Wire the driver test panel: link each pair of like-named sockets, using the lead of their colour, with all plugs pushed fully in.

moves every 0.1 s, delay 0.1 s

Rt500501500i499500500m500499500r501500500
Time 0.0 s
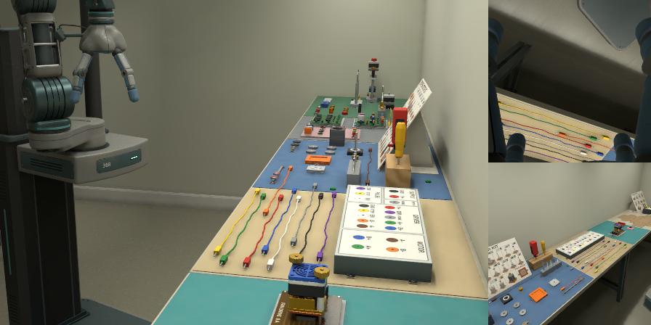C514 R418549623500600500555500583160t500407658i593500658m500593658r407500658e365492666

R500501499t500512500i488500500m500488500r512500500
R500504499e510504514
R500505501t500511500i489500500m500489500r511500500e512506518
Rt500510499i490500499m500490499r510500499
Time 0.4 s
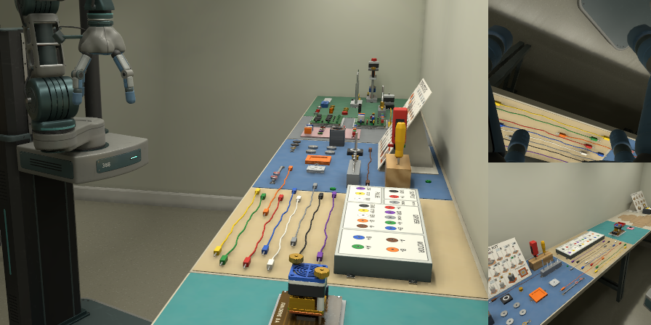C514 R418550623500600500555500583144t500419658i582500658m500582658r418500658e368493670

Rt500511500i489500500m500490500r511500500
Rt500511500i489500500m500489500r511500500
R501500500t500512500i489500500m500489500r511500500
Rt500511500i489500500m500489500r511500500
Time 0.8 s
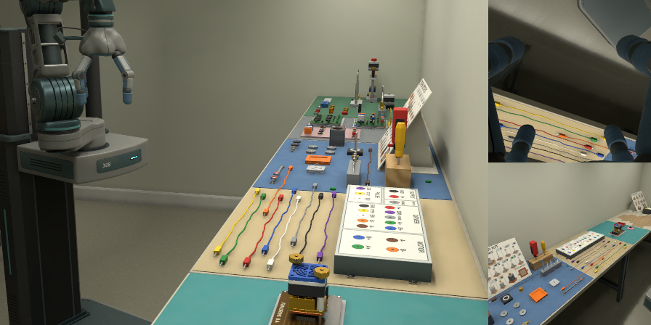C514 R418550623500600500555500583120t500432658i570500658m500570658r430500658e369494671

Rt500511500i489500500m500489500r511500500
Rt500512500i489500500m500489500r511500500 B503500500
Rt500512500i489500500m500489500r511500500 B511500500
Rt500512500i489500500m500489500r511500500 B522500500
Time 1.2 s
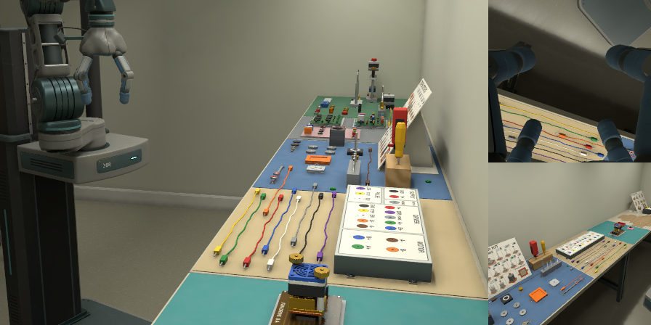C514 R419550622500600500555500583093t500446658i558500658m500558658r443500658e370494670

Rt500512500i488500500m500488500r512500500 B533500499
Rt500512500i488500500m500488500r512500500 B543500499
Rt500513500i487500500m500487500r513500500 B551500499
Rt500513500i487500500m500487500r513500500 B557500499
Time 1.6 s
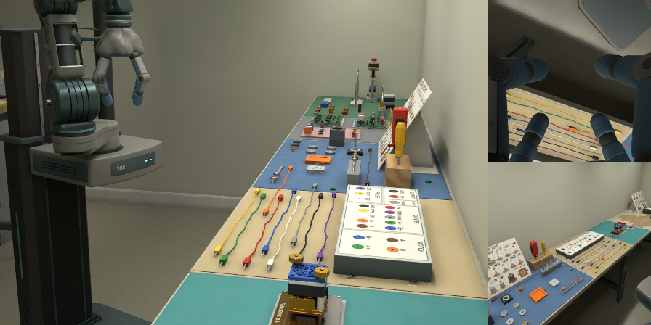C514 R435550612500600500555500583065t500461658i544500658m500544658r456500658e386494660

Rt500513500i487500500m500487500r513500500 B561500499
Rt500506500i487500500m500487500r513500500 B563500499
Rt500506499i494500499m500492499r506500499 B563500499
Ri493500499m500493499r507500499 B561500499
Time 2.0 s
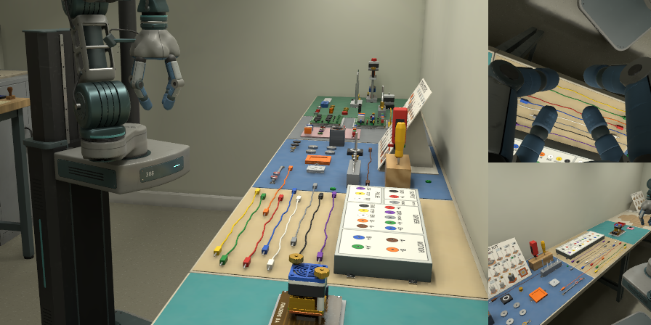C514 R458550596500600500556500583039t500472658i530500658m500530658r470500658e409494644

Rt500504499i495500498m500496498r505500498 B557500499
Rt500508497i487500495m500487495r513500495 B550500499
Rt500502500i497500499m500496499r503500499 B542500499
Rt500507497i489500496m500489496r511500496 B533500499
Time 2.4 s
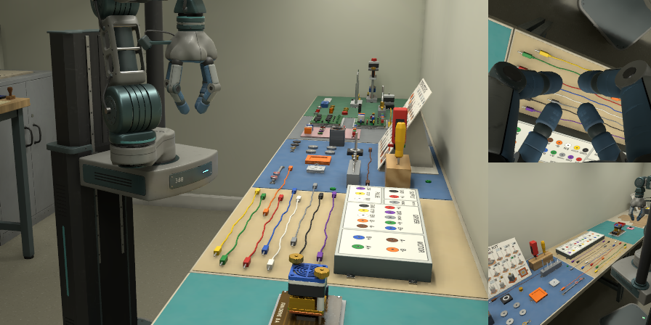C514 R477550583500600500556500583023t500479656i521500655m500521655r479500655e428494631

Rt500498501i502500501m500502501r498500501 B522500500
Rt500496502i504500503m500504503r496500503 B510500500
B502500506
B499500519
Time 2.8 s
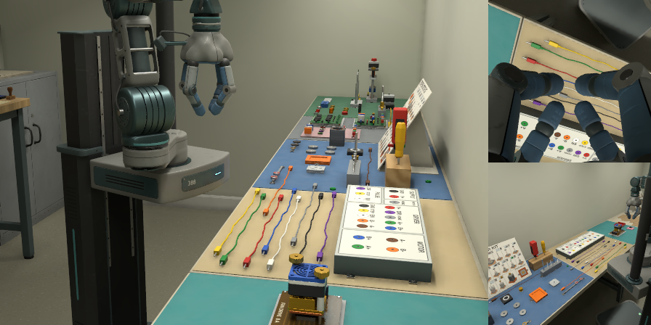C514 R482550580500600500556500583028t500476657i524500657m500523657r476500657e433494628

R501500500m500502501 B499500537
Ri501500500r499500500 B500500552
R501499501 B500500561
B500500565
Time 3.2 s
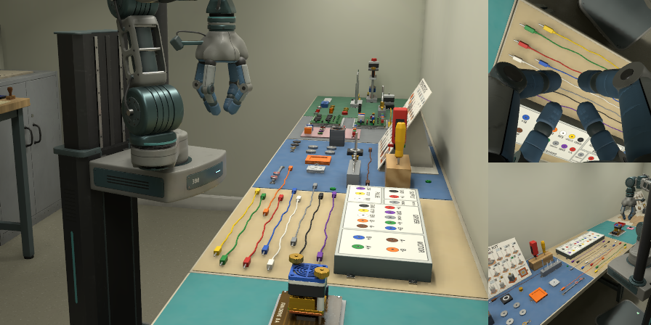C514 R494550588500600500543500590031t500475658i525500658m500525658r475500658e438494628

B500500565
B500500561
B500500552
B500500540
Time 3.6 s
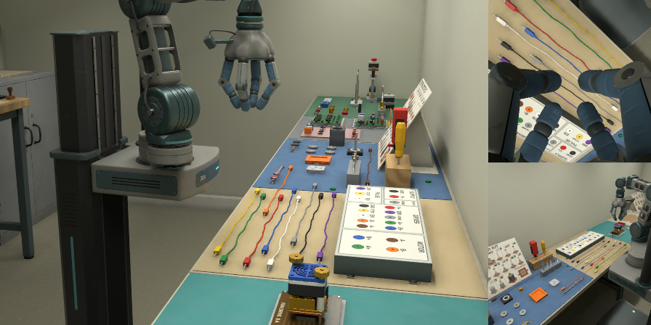C514 R507550600500600500525500597031t500475658i525500657m500525658r475500657e444494629

B500500524
hold
R499501499
hold
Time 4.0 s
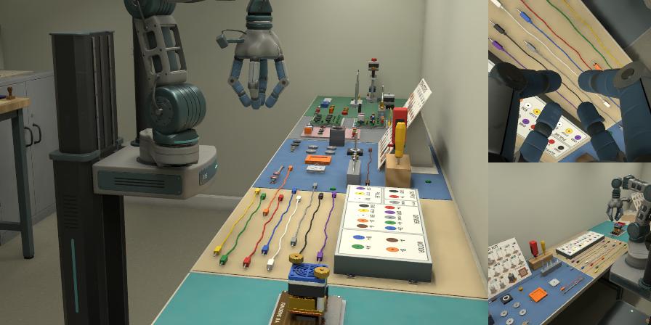C514 R509550604500600500521500598031t500475658i525500657m500525658r475500657e446494630

R500500500
hold
hold
hold
hold
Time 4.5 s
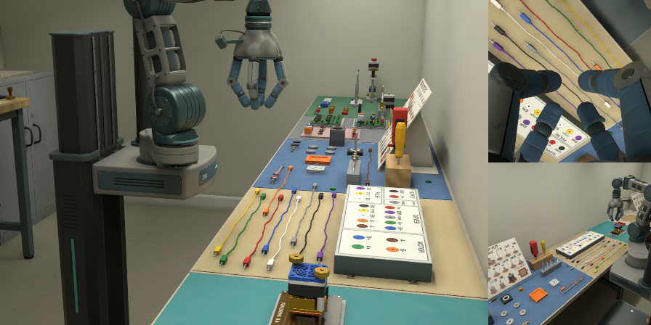C514 R509550603500600500521500598031t500475658i525500657m500525658r475500657e446494630

Re496500497
Re492500494
hold
Re493500495
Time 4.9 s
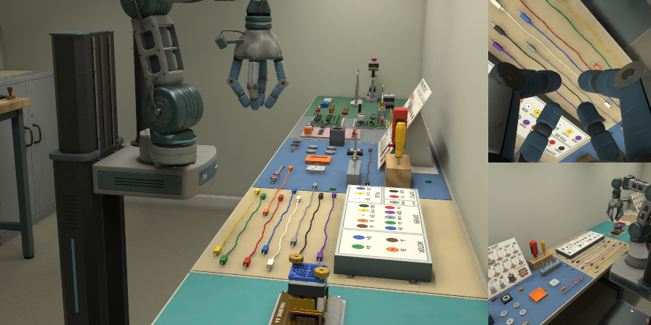C514 R509550603500600500521500598031t500475658i525500657m500525658r475500657e444494628

hold
Re494500493
hold
Re495499492
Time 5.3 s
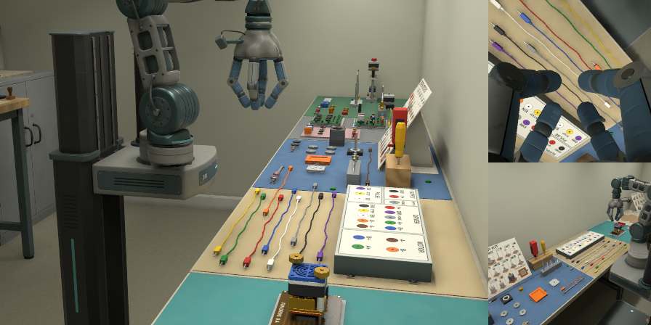C514 R509550603500600500521500598031t500475658i525500657m500525658r475500657e442494626

R502499498499499499500t500499500m500501500e495496486
R503501496498497499500e498495483
R503502495497495499500e502496488
R506504492495492498500
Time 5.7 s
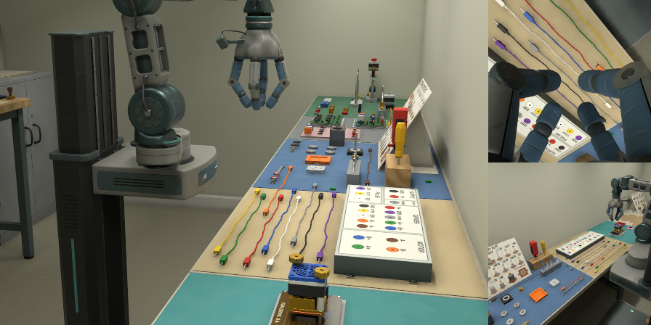C514 R510550602501600498517502598033t500474658i525500657m500526658r475500657e441492620

R511508483492488497500
R515511477490485497500
R518515475490484497500
R517519475489484498500
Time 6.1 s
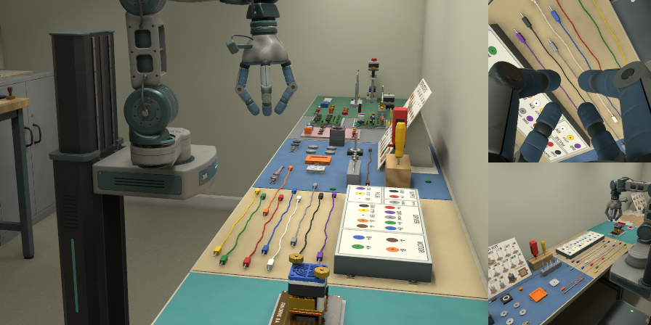C514 R516554593507599487497513599033t500474658i525500657m500526658r475500657e444491619

R517522475489485498500
R518525476489485498500
R518528476489484498500
R518532476488484499500
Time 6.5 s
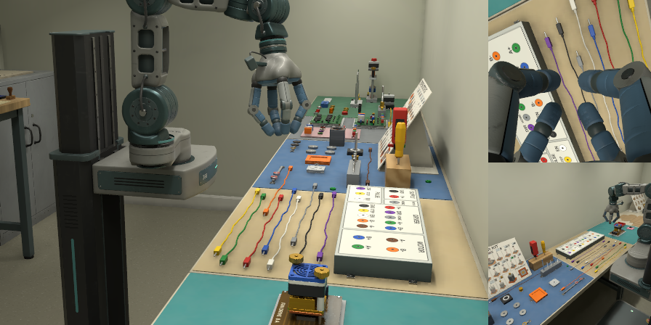C514 R524565582513596474475529592033t500474658i525500657m500526658r475500657e449492619

R518536476488485500500
R518540477488485500500
R517543477488485500500
R517545478488486500500
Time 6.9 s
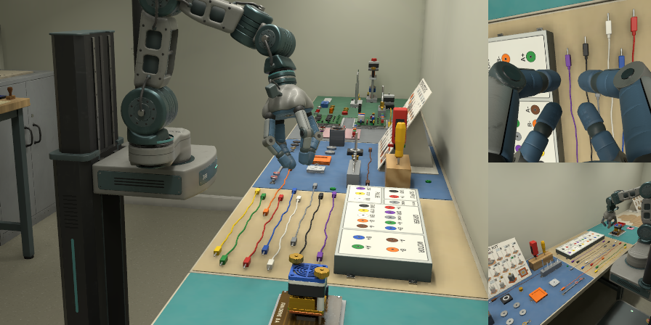C514 R532581571519590461455544578033t500474658i525500657m500526658r475500657e458493617

R517548479488487501500
R515548482489488501500
R512545487491490501500e533516493
R507539492493493501500e527517495
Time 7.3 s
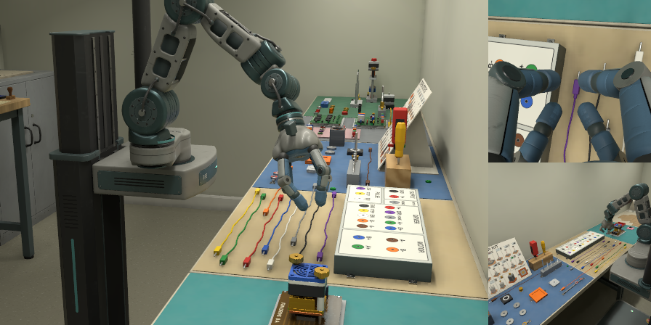C514 R538601563524584451442553561033t500474658i525500657m500526658r475500657e474498613

R503531496496496500500e521513496
R502520499
R501510500
hold
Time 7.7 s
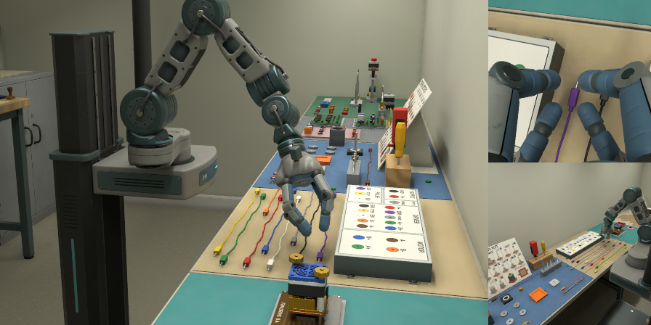C514 R539610562526582449439555557033t500474658i525500657m500526658r475500657e481502612

R499500500500500500500
hold
R503508500500499500500i501500500r499500500
R508527498500498500500
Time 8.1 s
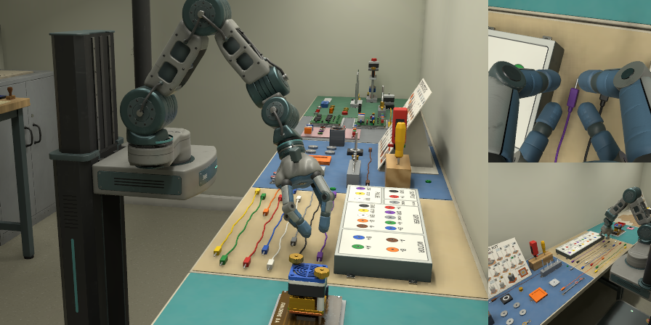C514 R539611562526582449439555557033t500474658i526500657m500526658r475500657e482503612

R510535497499497500500
R506527498
R501513500500500502500
R499505500500500507500
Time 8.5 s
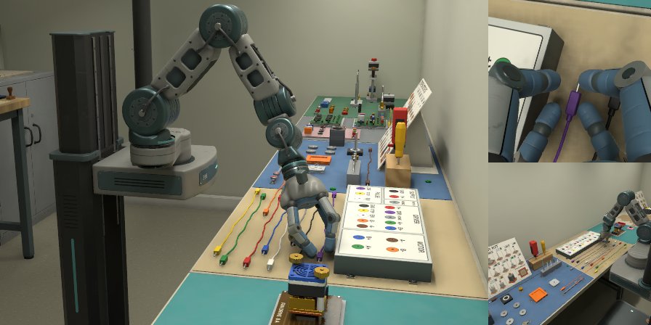C514 R542622561527582449437555555031t500474658i526500657m500524657r474500657e491509610

R499504500499500511500m500503501
R499503500499500512500m500506502
R498503500499500513500
R497504499499500513500m500509503
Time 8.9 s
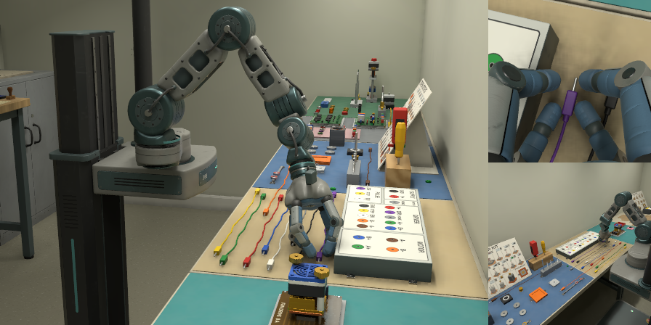C514 R542623561513584448429545554029t500474658i526500657m500522656r475500657e496511611

R497505500499500511500t500506500i495500500m500500502r504500501
R497506500m500499502r502500501
R497506499500501503500t500506500i495500500r501500502
Rt500506500i495500500m500505502r495500502
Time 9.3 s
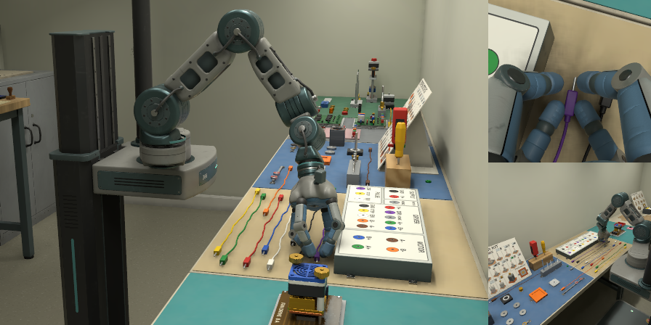C514 R541623561505585447425538554021t500480658i522500658m500519656r480500656e500512612

Rt500506499i495500500
Rt500506499i495500500
Rt500506500i495500500
R498504499i495500500r495500502
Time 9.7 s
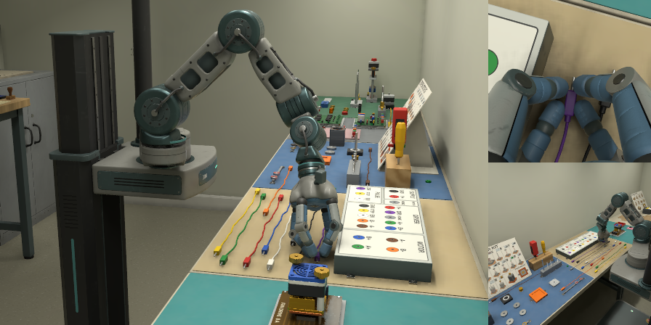C514 R541623561505585447425538554014t500486657i517500658m500520656r480500656e500512612

Rt500504500i495500500
Rt500506500i495500500
Ri495500500
Ri494500500
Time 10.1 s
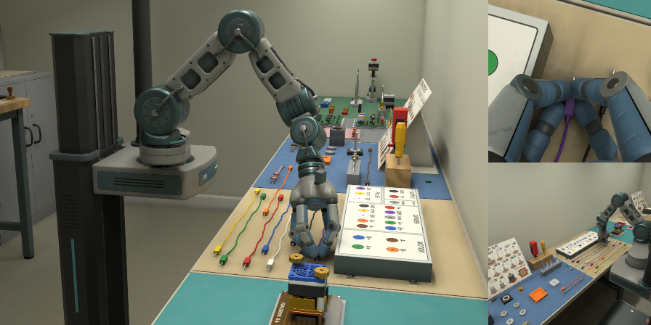C514 R541623561505585447425538554010t500491659i513500658m500520656r479500656e500512612

Rt500502499i493500499
Rt500506497i492500496m500498500r501500500
Rt500513492i481500488m500487494r512500494
Rt500520487i472500480m500477487r522500488
R498503499t500522486i470500478m500475485r525500486
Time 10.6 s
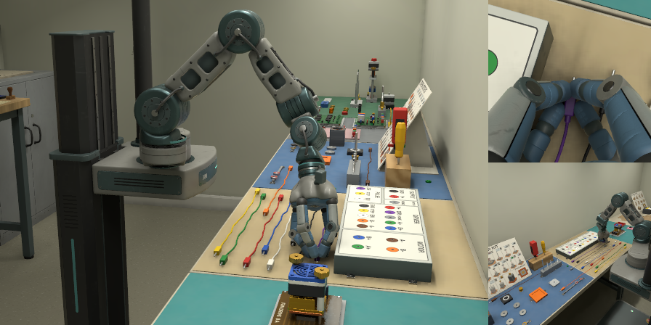C514 R541624561505585447425538554007t500492658i511500658m500518655r481500655e500512612

Rr523500487
R498500499t500520487
R498495499
R499488500
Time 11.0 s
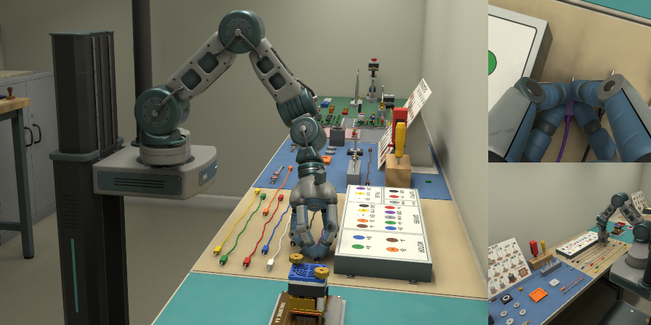C514 R541623561504585447425538554005t500494657i510500658m500517655r482500655e500511612

R501479501t500515491i477500485m500483491r516500492
R501474501t500514492i479500486m500485492r515500493
R500474500
R499480499r515500492
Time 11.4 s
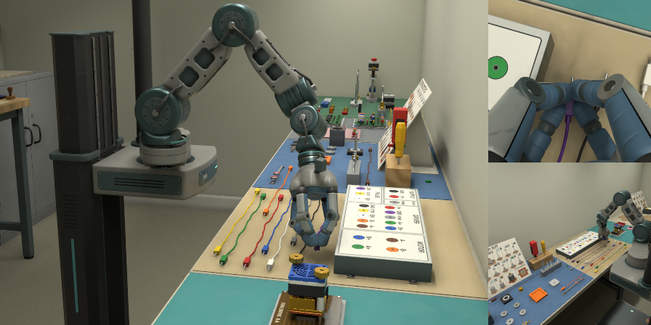C514 R541614561504585447425538554005t500494657i511500658m500517655r481500655e494506613

R499490499
R500497500
Re497503500
hold
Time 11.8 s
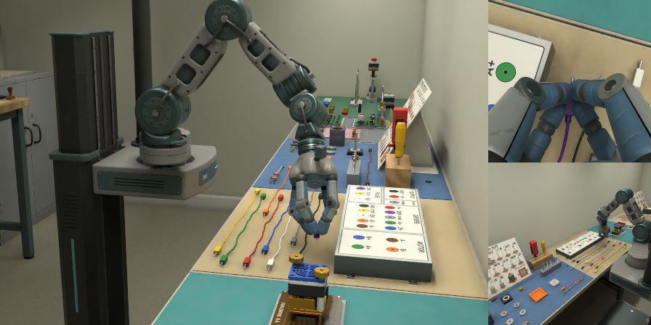C514 R541610561504585447425538554005t500494657i511500658m500517655r481500655e492505613

hold
hold
hold
R501487500500501499500
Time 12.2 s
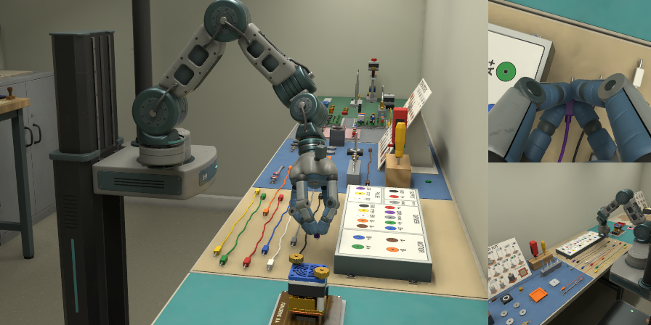C514 R541610561504585447425537554005t500494657i511500658m500517655r481500655e492506613

R502475501501502497500
R504470505503506493500
R507473509504511490500
R511481512505513488500t500515491i477500485m500483491r517500491
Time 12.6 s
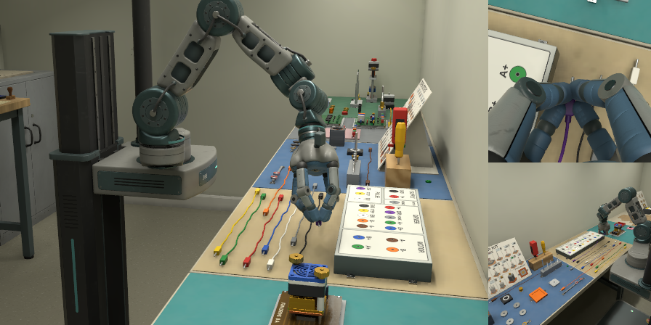C514 R542600562507586449432541560005t500494657i511500658m500517655r481500655e485501614

R514491514506513487500
R514497514506513488500
R514500514506513488500t500517490i474500483m500481489r519500489
R514501515506513488500t500519488i472500481m500478487r522500487
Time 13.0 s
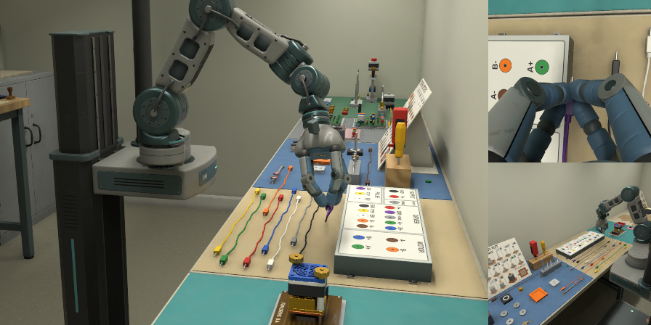C514 R548597568513588454453546575005t500494657i511500658m500517655r482500655e484500615

R513501515506513488500t500519487i470500479m500477486r523500486
R514502515507513488500
R514502515508513489500
R514502515508513489500
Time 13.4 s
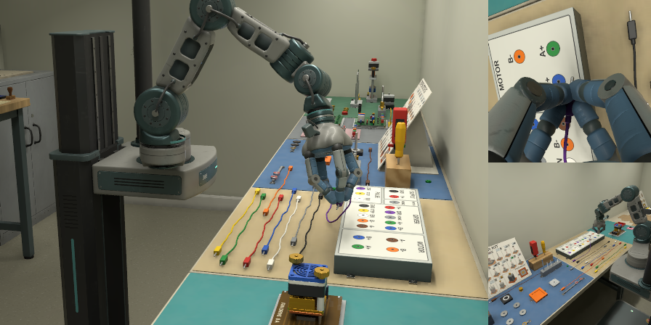C514 R554597575520589459478545587004t500494657i511500658m500517655r482500655e484500616

R514501515508513489500
R514501515508513489500
R514502515508513489500t500519488
R514502516509513490500
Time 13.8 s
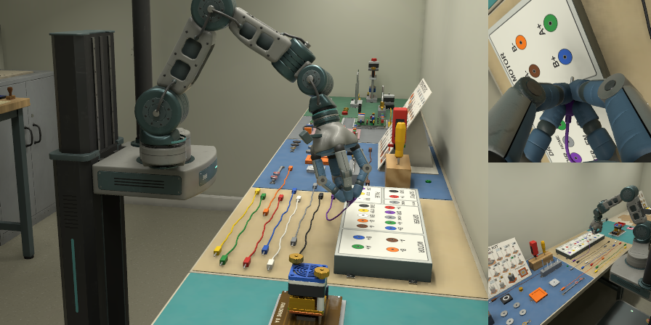C514 R560598581528590465502536593004t500494657i511500658m500517655r482500655e485500616

R515502516509513490500
R515501515509513490500
R515502516510513490500
R515502516510513491500
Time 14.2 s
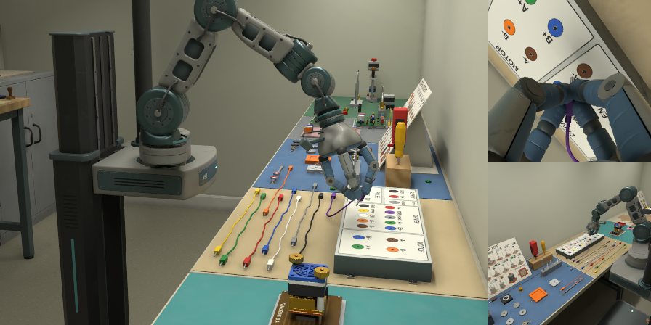C514 R567599588535589471525521594004t500494657i511500658m500517655r482500655e486500617

R515502516510513491500e503505501
R515501516510513491500
R514501516510513491500
R516502517511513492500
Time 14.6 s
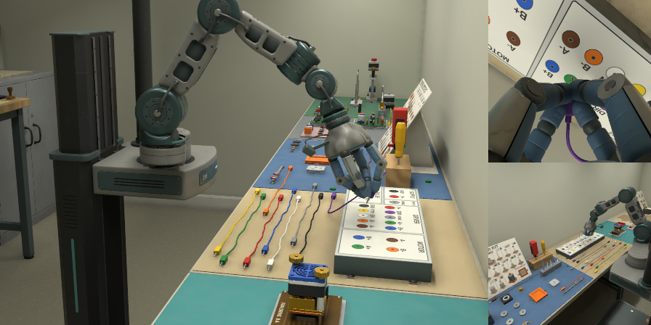C514 R573599595541588476546503589004t500494657i511500658m500517655r482500655e488502618

R517502517511513492500
R516501515511513492500
R515501516512512492500
R515501516512512492500
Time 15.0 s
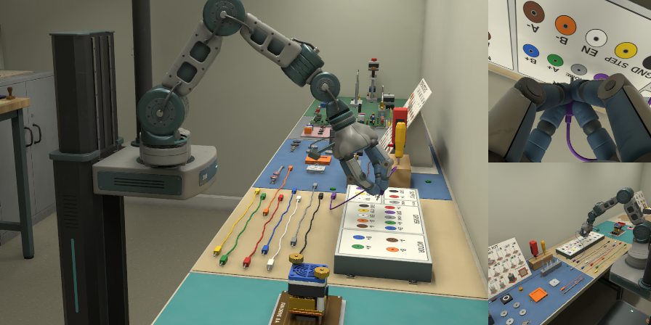C514 R581600603547586482561482577004t500494657i511500658m500517655r482500655e491503619

R514502515512512492500
R511507512511511494500
R507513508509509495500
R504518504506506497500
